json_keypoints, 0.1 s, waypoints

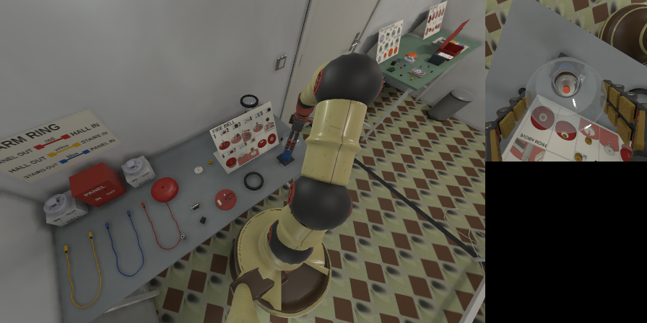R 446 -375 195, 0 -1 -100, -62 79 -1, 109. Base. Camera 40 154 933, 47 -25 -85, -46 -89 0
{"arm": {"points": [445.8, -373.6, 315.0, 485.8, -425.3, 195.6, 406.2, -324.3, 194.4]}, "base": [0.0, 0.0, 0.000]}

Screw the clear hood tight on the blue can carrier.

{"arm": {"points": [443.6, -373.0, 313.4, 454.9, -432.4, 193.7, 431.7, -314.8, 193.1]}, "base": [0.5, 0.0, 0.000]}
